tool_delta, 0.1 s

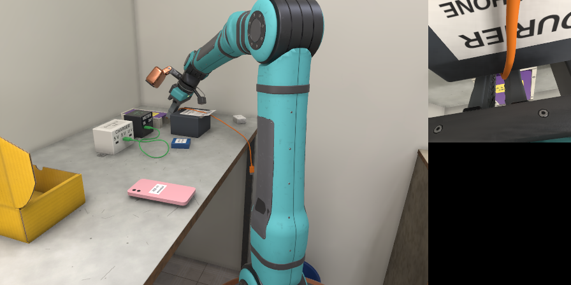R -164 340 1171, -49 86 17, -33 0 -94, 11. Base. Camera 1248, 0 36 93, 100 -1 0

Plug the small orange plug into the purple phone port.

R498501502500500500489 B500500500
